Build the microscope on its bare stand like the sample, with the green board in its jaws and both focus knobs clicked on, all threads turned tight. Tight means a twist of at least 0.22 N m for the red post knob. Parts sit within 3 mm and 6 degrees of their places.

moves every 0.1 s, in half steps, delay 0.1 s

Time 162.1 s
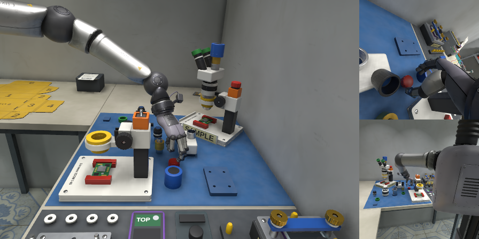C524 R505590393500600500556500417047t513509604i520569605m506569605r492534556e423512416

R498510500
R498522500
R498534500
R498536500t500504500i500496500m500496500
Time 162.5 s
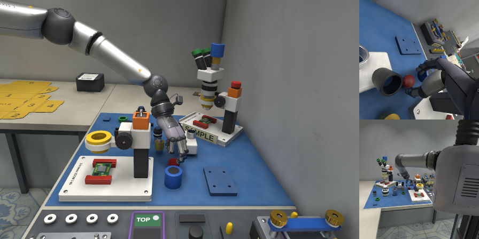C524 R505593393500600500556500417047t513509604i520569605m506569605r492534556e423514415

R498530498t500512500i500488500m500488500
R498520498t500512500m500488500
R498510500502500500500t500503500i500499500m500499500
Rt500507499i500499500m500498499r500500498
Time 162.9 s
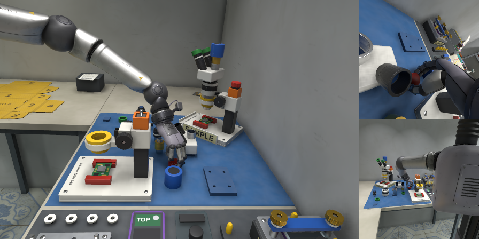C524 R505597393501600500556500417030t513517605i520560605m506560606r492534556e424517414

Rt501512497i500496499m500496498
Rt501516496i499492498m499492497r500500497
Ri499492498m499491497
Rr500500498
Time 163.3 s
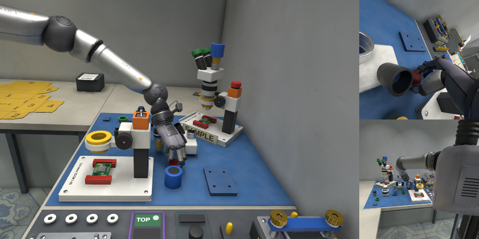C524 R505598393500600500556500417027t513520604i520560605m505560605r492534553e424518414

Rm500492498r500500498
Rr500500498
R498488498r500500498
R498470498
R501438490500496500500r500500498
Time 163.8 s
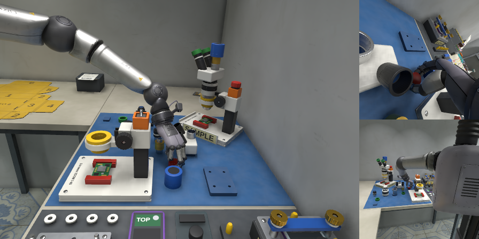C524 R505597393500600500556500417027t513520604i520560605m505560605r492534550e424516414

R503402474500492500500e495426516
R505372450500484500500
R502354426500476500500t500514497r500501499
R491344414500466500500
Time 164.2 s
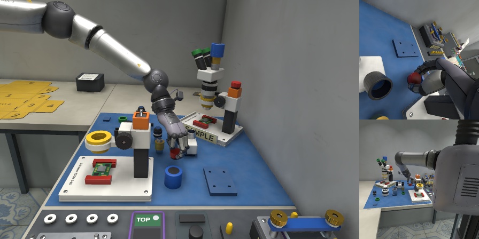C524 R505582388500600501560500420027t513520604i520560605m505560605r492534549e423501416

R473342411500460500500
R450348425500456500500
R425358446500452500500r500501499
R408380473500454500500
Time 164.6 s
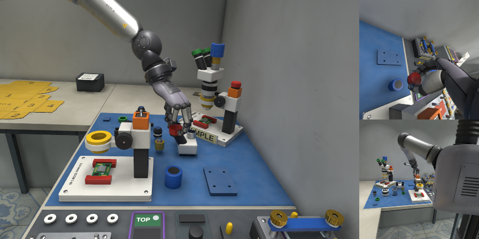C524 R501557375500600501576500435027t513520604i519560605m505560605r492535548e420470408

R404406497500460500500
R414440511500470500500
R435472518498480500500
R457494516
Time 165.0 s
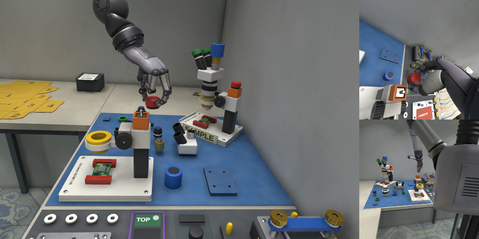C524 R487542374501600501589500454027t513520604i519559605m505560605r492536547e407451399

R477508511
R488508507500500502500
hold
hold
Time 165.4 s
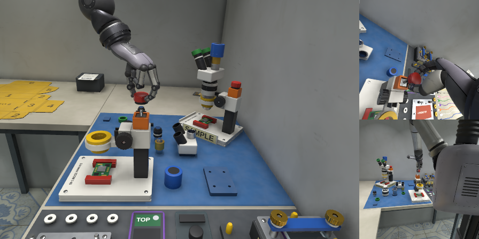C524 R483543376500600500590500456027t513520604i519559605m505560605r492536547e406451400

hold
R496508504498500500500
R496516506496500500500
R496522506
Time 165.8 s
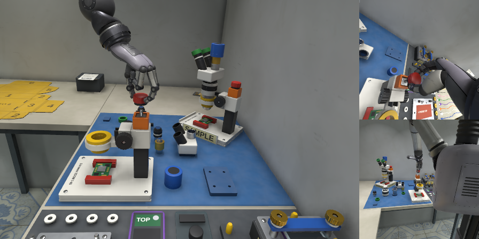C524 R483544376500600500590500456027t513520604i519559605m505560605r492536547e406452401

R498522504
R498518502
R498514500
R498508500
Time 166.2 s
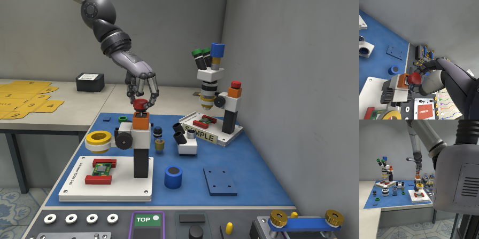C524 R483547377500600499590500456027t513520604i519559605m505560605r492536547e408453402

hold
R498508500500500502500
hold
hold
R498506498
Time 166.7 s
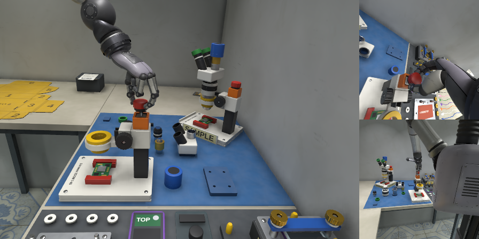C524 R483547377500600499590500456027t513520604i519559605m505559604r492536547e408454402

hold
hold
R500506498
R500506500
R500506502
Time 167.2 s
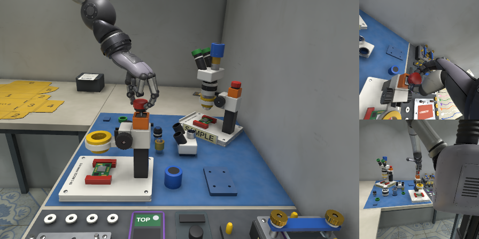C524 R483547377500600499590500456027t513519604i519559605m505559604r492536547e408454402

R498506502
R496506502
R494506500
R492506498
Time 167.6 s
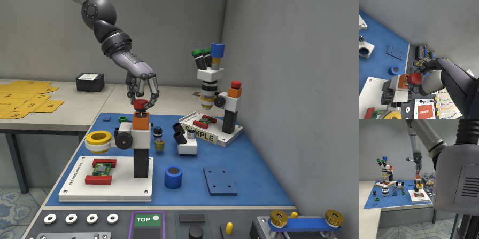C524 R483547377500600499590500456027t512519604i519559605m505559604r492536547e408454402

hold
R494506496
R496506496
R498506496
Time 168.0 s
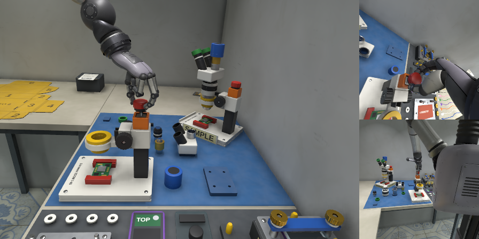C524 R483547376500600499590500456027t513520604i519559605m505559604r492536547e408453402

R500506498
R500506500t501515496m500494499r499501500
R498506500
hold
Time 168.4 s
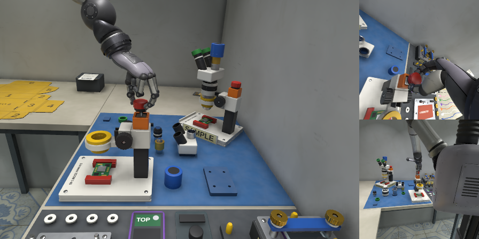C524 R483547377500600499590500456027t513519604i519559605m505559605r491536547e408454402

R496506500
hold
hold
R498492500
R498478500500500500500
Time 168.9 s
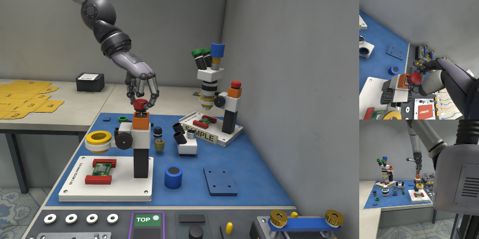C524 R483547377500600499590500456027t513520604i520559605m505559605r491537547e408454402

R498472502
R498474502
R496482500
hold
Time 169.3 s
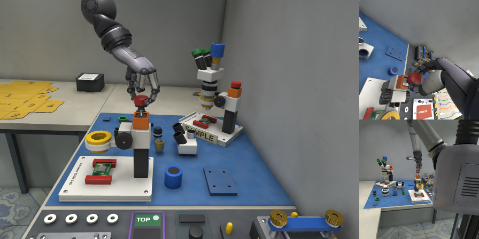C524 R483544377500600499590500456027t512520604i520559605m505560605r491537547e406452402

hold
hold
hold
hold
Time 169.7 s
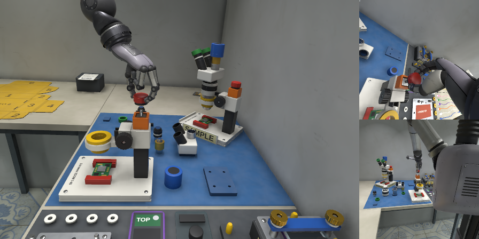C524 R483543377500600499590500456027t512520604i520559605m505560605r491537547e405452402

R498504500498500502500
R500512500494500504500
R502518500
R500520500
R498516500
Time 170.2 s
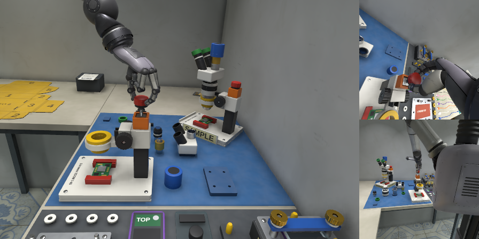C524 R483546377498600496590501456027t512520604i520559605m505560605r491537547e407454404

R498512500
R498508500
hold
hold
